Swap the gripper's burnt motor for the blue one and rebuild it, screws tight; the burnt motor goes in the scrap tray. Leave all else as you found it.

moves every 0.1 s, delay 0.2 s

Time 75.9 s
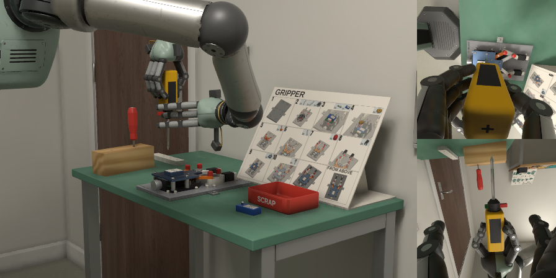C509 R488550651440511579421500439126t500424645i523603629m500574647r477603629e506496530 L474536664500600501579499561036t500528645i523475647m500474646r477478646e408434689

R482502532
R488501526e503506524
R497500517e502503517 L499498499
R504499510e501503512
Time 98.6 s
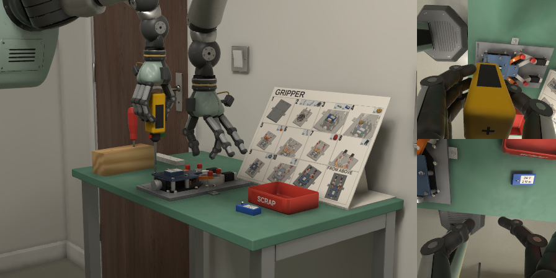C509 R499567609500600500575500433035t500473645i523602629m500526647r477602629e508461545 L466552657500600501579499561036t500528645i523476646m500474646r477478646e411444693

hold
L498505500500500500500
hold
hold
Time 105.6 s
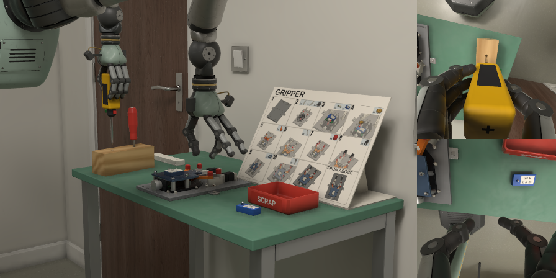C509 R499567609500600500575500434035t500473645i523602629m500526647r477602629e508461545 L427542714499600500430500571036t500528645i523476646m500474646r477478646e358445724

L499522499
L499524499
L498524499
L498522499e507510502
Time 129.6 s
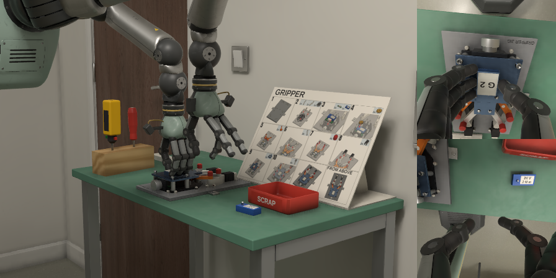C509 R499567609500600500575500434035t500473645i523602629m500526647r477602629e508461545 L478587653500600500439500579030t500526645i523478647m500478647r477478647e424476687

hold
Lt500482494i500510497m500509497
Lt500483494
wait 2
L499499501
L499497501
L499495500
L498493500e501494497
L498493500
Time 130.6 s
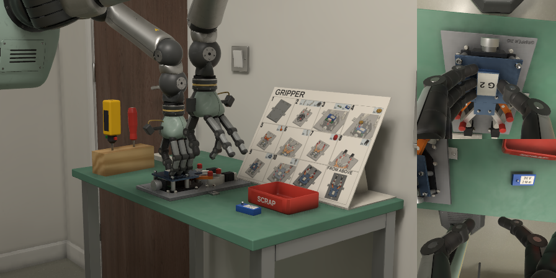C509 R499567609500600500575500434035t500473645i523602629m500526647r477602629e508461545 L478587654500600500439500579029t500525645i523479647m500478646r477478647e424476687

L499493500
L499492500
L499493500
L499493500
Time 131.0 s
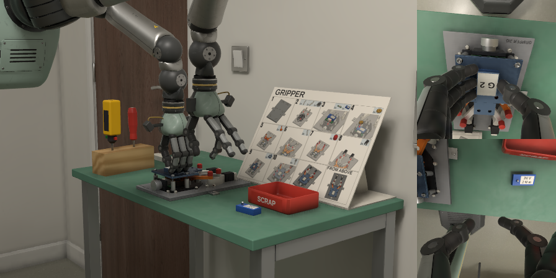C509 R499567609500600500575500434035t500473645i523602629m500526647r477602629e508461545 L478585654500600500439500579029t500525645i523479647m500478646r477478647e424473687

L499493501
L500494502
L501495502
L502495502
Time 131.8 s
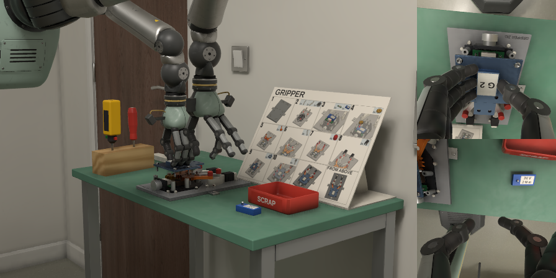C509 R499567609500600500575500434035t500473645i523602629m500526647r477602629e508461545 L480581655500600500439500579029t500525645i523479647m500478646r477478647e424471687

hold
R496500505 L496493504
R493502511499500499500 L494488510
R489504521498500498500 L493486523
R484506530497501497500 L492487536
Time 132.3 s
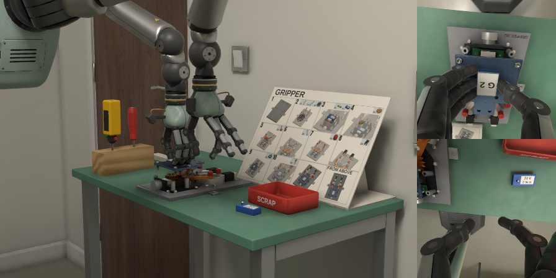C509 R499568610500600500575500434035t500473645i523602629m500526647r477602629e508461546 L480580655500600500439500579029t500525645i523479647m500478646r477478647e423470688

R480508540496501496500 L493488548
R476510547496501495500e491503571 L493489553e483490520
R474511551496501495500 L494490555e484489517
R473511551496501495500 L494489555
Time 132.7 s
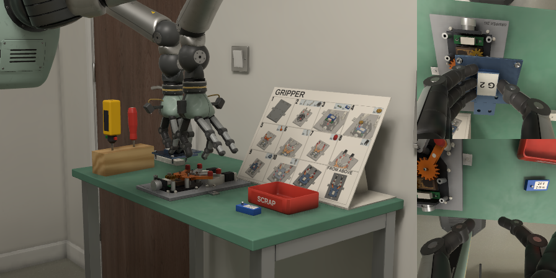C509 R493570622504600495574494433035t500473645i523602629m500526647r477602629e508461565 L477575670500600500439500579029t500525645i523479647m500478646r477478647e417466696

R473511550496501495500 L495489555
R475511548496501495500 L494489555
R480513540497501496500 L495490554e488504513
R485515528498500497500 L495490553e491508511
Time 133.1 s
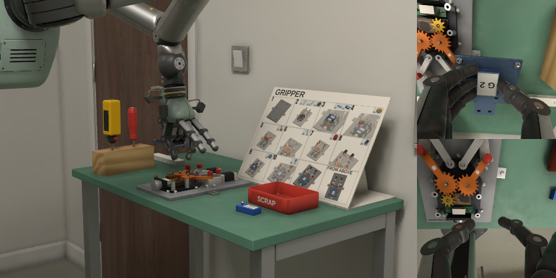C509 R482576644511599489572484432035t500473645i523602629m500526647r477602629e499465596 L475571694500600500439500579029t500525645i523479647m500478646r477478647e409462704

R491514515499500498500 L496490550e493511509
R497511504 L496491544e497510505
R500507499 L497493531e501507501
L498495518e503502498
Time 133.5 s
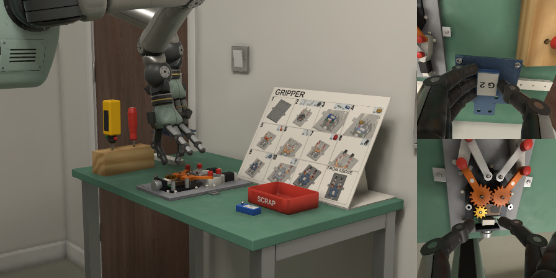C509 R475582658515598484571478433035t500473645i523602629m500526647r477602629e488471613 L472567718500600500439500579029t500525645i523479647m500478646r477478647e403464710

L499497507
hold
hold
hold
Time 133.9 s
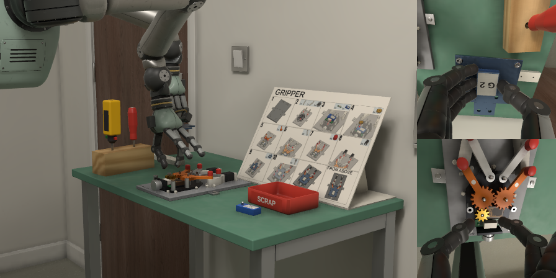C509 R476584658515598484571478433035t500473645i523602629m500526647r477602629e488472613 L471565728500600500439500579029t500525645i523479647m500478646r477478647e403465711

hold
L499499498
R500499498 L499499497
hold
L500498498
hold
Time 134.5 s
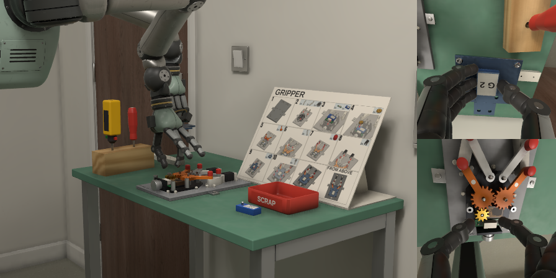C509 R476584658515598485571478433035t500473645i523602629m500526647r477602629e488472613 L471565727500600500439500579029t500525645i523479647m500478646r477478647e403465711

hold
R499506498
R498512498
R498515498
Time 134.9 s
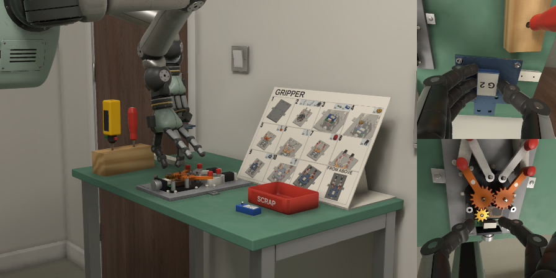C509 R476584658515598485571478433035t500473645i523602629m500526647r477602629e488472613 L472565727500600500439500579029t500525645i523479647m500478646r477478647e403465710

R498514499
R499512499
R499510498
hold
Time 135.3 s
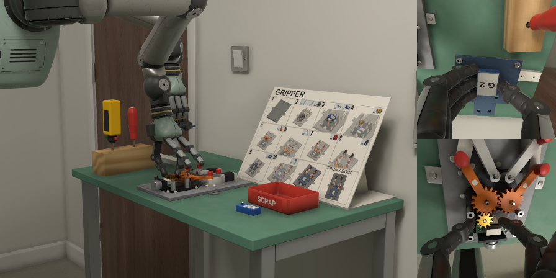C509 R475590657515598484571478433035t500473645i523602629m500526647r477602629e487476614 L472565727500600500439500579029t500525645i523479647m500478646r477478647e403465710

R500501499
Rt500501500m500499500
Rt500504500m500496500
hold
Rt500504500m500496500
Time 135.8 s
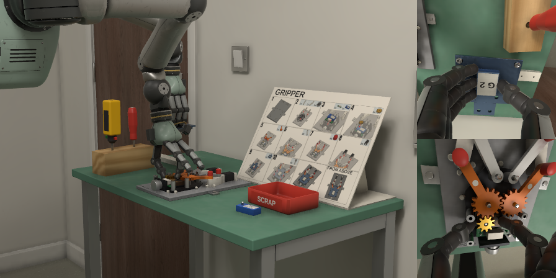C509 R475593657515598485571478433035t500473645i523602629m500526646r477602629e487478614 L472565727500600500439500579029t500525645i523479647m500478646r477478647e403465710

R499500499t500504500m500495500
Rt500499500
Rm500495500
Rm500494500
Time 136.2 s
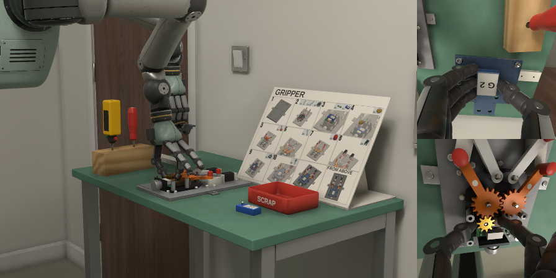C509 R475592657516598484571478433030t500477645i523602629m500524647r477602629e487478614 L472565727500600500439500579029t500525645i523479647m500478646r477478647e403465710

hold
Rm500494500
Rm500494499
Rm500494499
Rm500494499
Rm500494500
hold
Rm500494500
Rm500493499 L499499499
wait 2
Rm500498499
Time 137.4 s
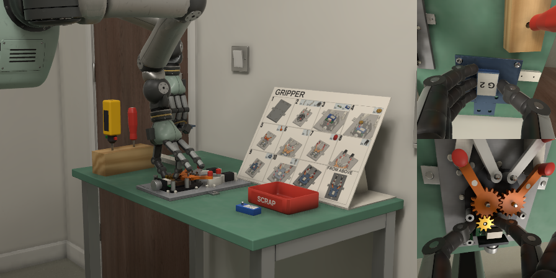C509 R475592657516597484570478433027t500475645i523602629m500519647r477602629e487478615 L471565727500600500439500579029t500525645i523479647m500478646r477478647e403465710

Rt500504499i500499501m500493498r500499501
Rt500507498i500495504m500488496r500495504
Rt500509498i500494505m500485495r500494505
Ri500494505m500486495r500494505
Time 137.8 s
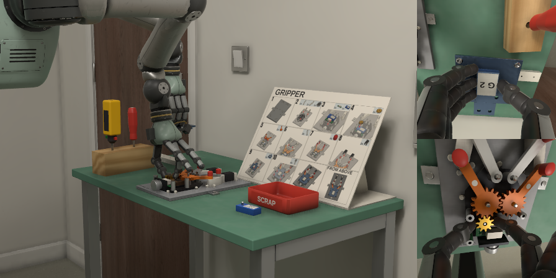C509 R475592657516597484571478433025t500475645i523602630m500518647r477602630e487478615 L471565727500600500439500579029t500525645i523479647m500478646r477478647e403465710

Ri500494505r500494505
Rt500507498i500493505r500493505
Ri500493504m500487496r500493504
R499501499i500493504r500493504
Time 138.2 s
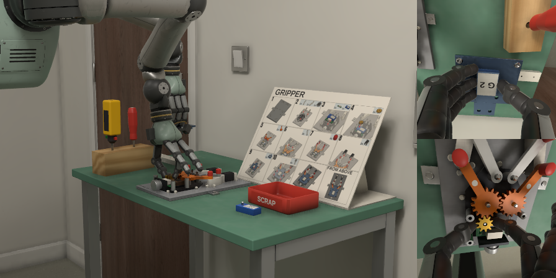C509 R475592657516597484571478433022t500477645i523594636m500516646r477594636e487478614 L471565727500600500439500579029t500525645i523479647m500478646r477478647e403465710

R499498499i500493504r500493504
R499496499i500493504r500493504
R500493499i500493503r500493503
R500490499i500494503m500488496r500494503
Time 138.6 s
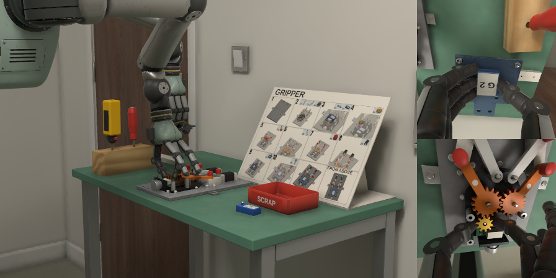C509 R475592657515598484571478433022t500476645i523586641m500516646r477586641e487478614 L471565727500600500439500579029t500525645i523479647m500478646r477478647e403465710

R500483499
R504479500500501500500
R517482504500503500500
R532489509500504500500
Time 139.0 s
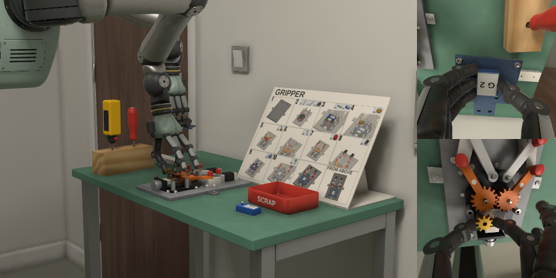C509 R476586657515598485571478433022t500476645i523579644m500516646r477579644e488475613 L471565727500600500439500579029t500525645i523479647m500478646r477478647e403465710

R544494513500505500500
R549497514500506500500
R551498515500506500500
R549498514500506499500
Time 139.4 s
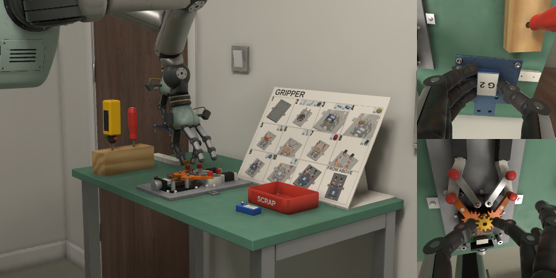C509 R491582662514598483566478428022t500476645i523579644m500516646r477579644e489472612 L472565727500600500439500579029t500525645i523479647m500478646r477478647e403465710

R544500513500506499500
R537503511500505499500
R522507506
R509509502
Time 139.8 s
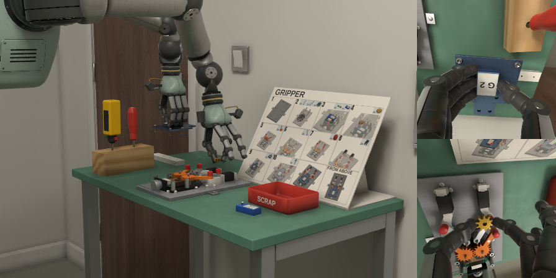C509 R509582668512598482560478423022t500476645i523579644m500516646r477579644e485477617 L472565727500600500439500579029t500525645i523479647m500478646r477478647e403465710

R502506499
hold
hold
hold
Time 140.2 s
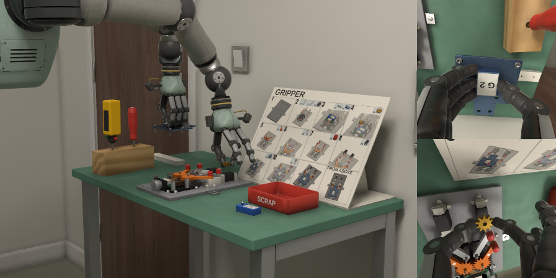C509 R516586670513597481558478422022t500476645i523579644m500516646r477579644e480483621 L472565727500600500439500579029t500525645i523479647m500478646r477478647e403464711

hold
R498499497
hold
hold
hold
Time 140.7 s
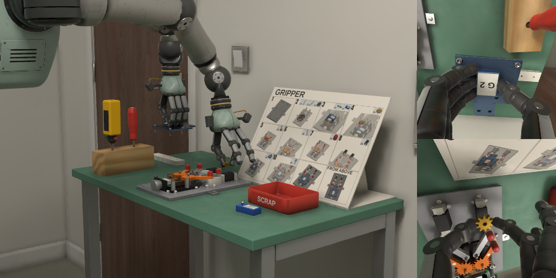C509 R516586670513597481558477422022t500476645i523579644m500516646r477579644e481483621 L472565727500600500439500579029t500525645i523479647m500478646r477478647e403465710

R499503497502500501500
R499507496503500502500
R499509496503501502500
R499508497503500502500
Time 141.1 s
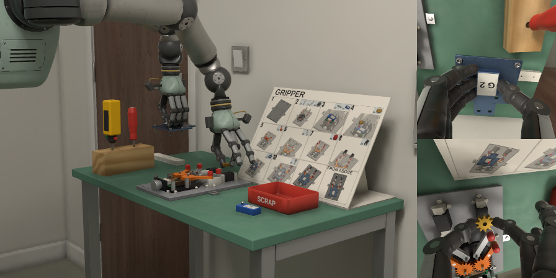C509 R515586670512598482558479421022t500476645i523579645m500516646r477579644e482483620 L471565727500600500439500579029t500525645i523479647m500478646r477478647e403465710

R499506497
R499505498t500506498i500499500m500491497r500499500
Rt500502499m500497499e496512502
R499500498t500499500i500501500m500501500r500501500
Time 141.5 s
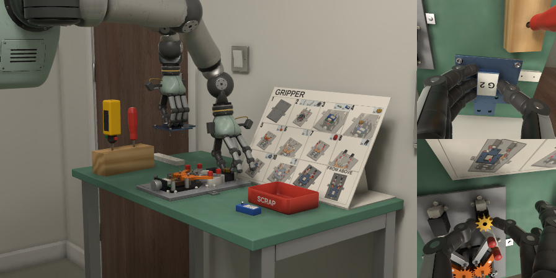C509 R516590669510599486558483421022t500476645i523579645m500516646r477579645e484484617 L472565727500600500439500579029t500525645i523479647m500478646r477478647e403465710

Ri500501500r500501500
Rt500499500m500501500
Rt500499500m500501500
Rt500497500m500503500
Rt500495500i500508496m500506500r500508496
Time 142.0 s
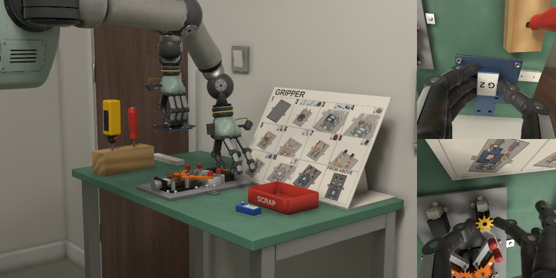C509 R516591670510599486558483421026t500474645i523579645m500518647r477579645e484486617 L472565727500600500439500579029t500525645i523479647m500478646r477478647e403465710

Rt500496500i500515491m500507500r500515491
Rt500499500i500516490r500516490
Rt500501500i500514490r500514490
Rt500502500i500510493r500510493
hold
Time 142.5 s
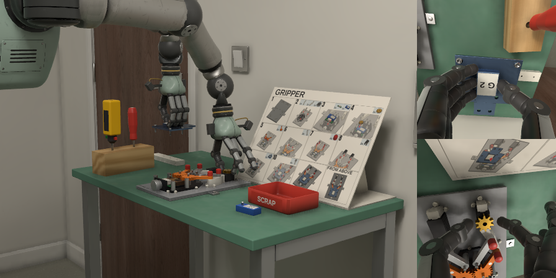C509 R516591670510599486558483421037t500470645i523591637m500525647r477591637e484486617 L472565727500600500439500579029t500525645i523479647m500478646r477478647e403465710

Ri500503497r500503497
hold
R499498498i500501499r500501499
R499494498i500504496r500504496
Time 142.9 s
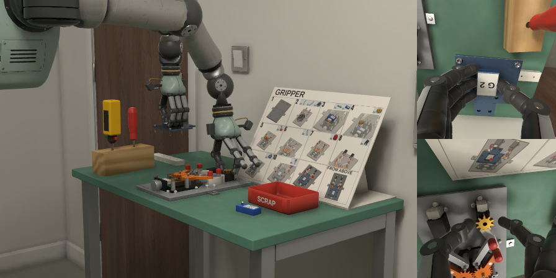C509 R515591670510599486558483421036t500472645i523602630m500526647r477602630e484486617 L472565727500600500439500579029t500525645i523479647m500478646r477478647e403465710

R498488498t500498500i500504496m500502500r500504496
R495479496501500500500t500495500i500504496m500506500r500504496
R490474493502500500500t500492500m500509500
R479481487504500498500t500489500m500510500e523485474
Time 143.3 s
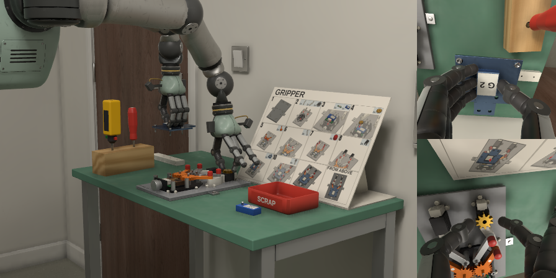C509 R515589670510599486558483421036t500472645i523600632m500526647r477600632e485485616 L472565727500600500439500579029t500525645i523479647m500478646r477478647e403465710

R466492482507500497500t500488500m500511500
R458497480509499496500
R455497479510499496500t500495500
R452499478510498496500
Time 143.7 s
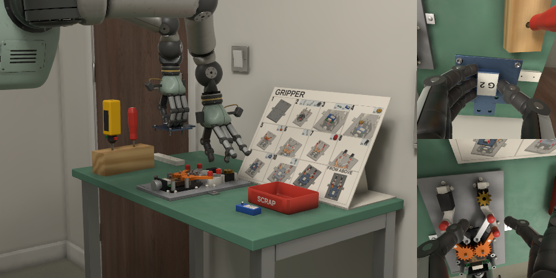C509 R507582665512599492558486420057t500462645i523600632m500537647r477600632e495477605 L471565727500600500439500579029t500525645i523479647m500478646r477478647e403465710

R452500478510498496500
R457501480509499497500
R463503482508499498500
R475506488506499498500
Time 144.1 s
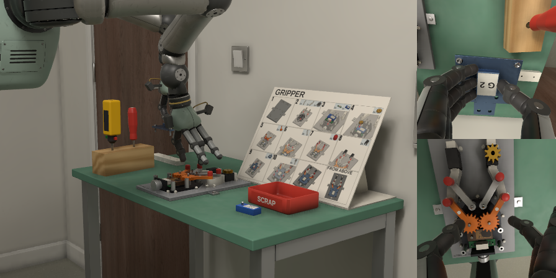C509 R490581658519598506560494420066t500458645i523600632m500541647r477600632e502476593 L472565727500600500439500579029t500525645i523479647m500478646r477478647e403465710

R488509494
R496507498
R499503499
hold
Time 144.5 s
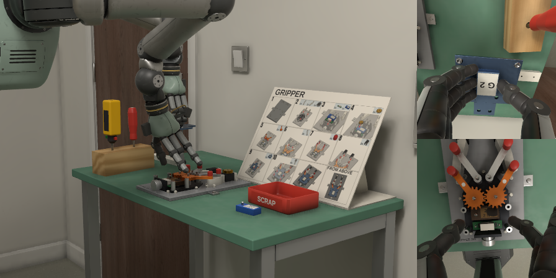C509 R476584652522596517560500420066t500457645i523600632m500541647r477600632e503479592 L472565727500600500439500579029t500525645i523479647m500478646r477478647e403465710

R499499499 Lr500510497
hold
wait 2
R500499501
hold
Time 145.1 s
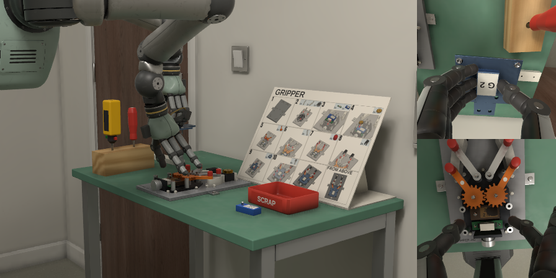C509 R476585651522596517560500420066t500457645i523600632m500541647r477600632e503479592 L472565727500600500439500579029t500525645i523479647m500478646r477478646e403465710

R499499500
hold
hold
R499506499
R499512499
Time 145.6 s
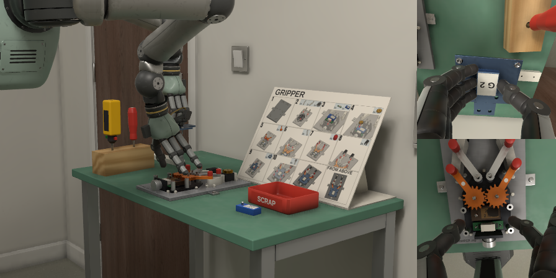C509 R476585652522596517560500420066t500457645i523600632m500541647r477600632e502479592 L472565727500600500439500579029t500525645i523479647m500478646r477478646e403465710

R499515499
R499515499
R499514499
R498511499
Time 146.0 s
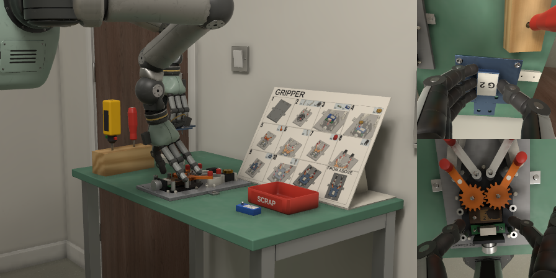C509 R476590652522596516560500420066t500457645i523600632m500541647r477600632e502483593 L472565727500600500439500579029t500525645i523479647m500478646r477478646e403465710

R499506499
hold
hold
Rt500502500i500503497m500498500r500503497
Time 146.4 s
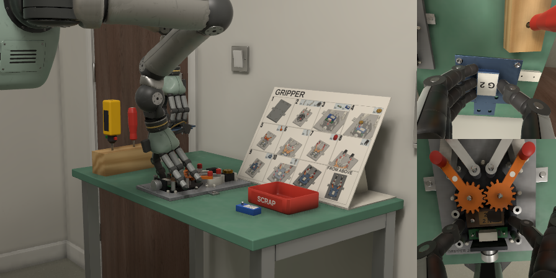C509 R476594652522596517560500420066t500457645i523600632m500541647r477600632e502486593 L472565727500600500439500579029t500525645i523479647m500478646r477478646e403465710

Rt500505500m500495500
hold
Rt500505500m500495500
Rt500505500m500495500
Rt500505500m500495500
Rt500502500m500497500
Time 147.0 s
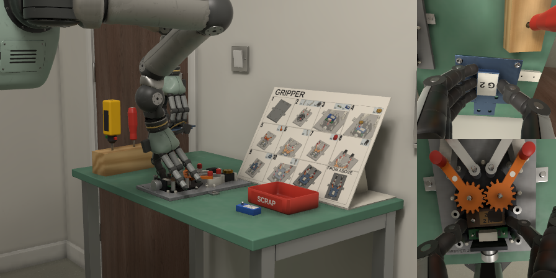C509 R476594652522596517560500420059t500461645i523599632m500537647r477599632e502486593 L472565727500600500439500579029t500525645i523479647m500478646r477478646e403465710

Rt500507499i500502499m500489498r500502499
Rt500512498i500498501m500482496r500498501
Rt500514497i500495504m500479495r500495504
Rt500515497i500494505m500479495r500494505
Ri500494505r500494505
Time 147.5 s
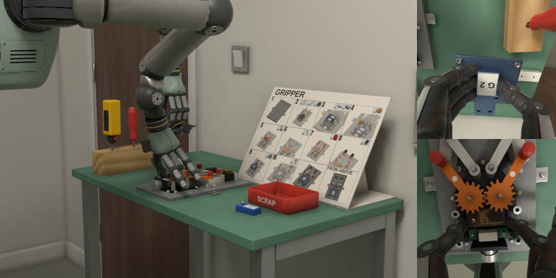C509 R476594652522596517560500420053t500463645i523598633m500534647r477598633e502486593 L472565727500600500439500579029t500525645i523479647m500478646r477478646e403465710

Ri500493505m500479495r500493505
Ri500496503
hold
R499499499499500501500i500498501r500498501
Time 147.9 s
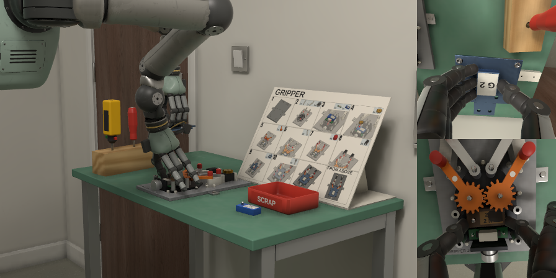C509 R476594652522596517560500420053t500464645i523592638m500534647r477592638e502486593 L472565727500600500439500579029t500525645i523479647m500478646r477478646e403465710

R500498500497500504500i500499501r500498501
R502496501495500507500r500497502
R503496501492501510500i500498501r500496502
R503496501491500512500i500499501r500497501
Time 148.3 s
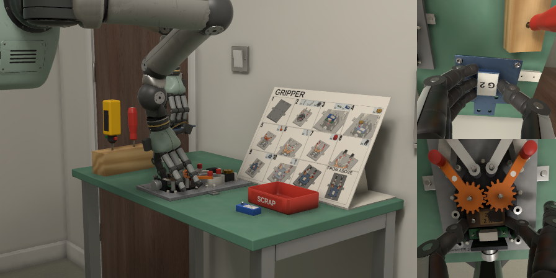C509 R476594652518597514560500420053t500464645i523589640m500534647r477587641e502486593 L472565727500600500439500579029t500525645i523479647m500478646r477478646e403465710

R501495500491500512500
R499496499492500511500i500498501r500497501
R499497499491500512500i500499500r500495502
R501497500489500514500
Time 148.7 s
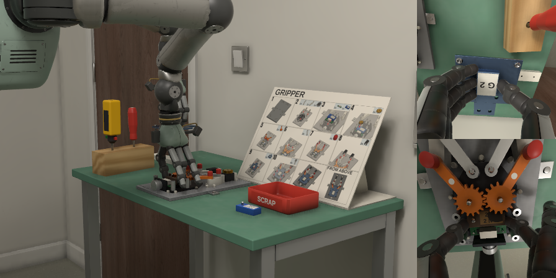C509 R477593652501600500560500420053t500464645i523588641m500534647r477583642e502485593 L472565727500600500439500579029t500525645i523479647m500478646r477478646e403465710

R501496501488500516500i500498501r500496502
R501497500489500515500i500495502
R501498500489500514500e481502529
R501498500489500514500i500496502e475500536
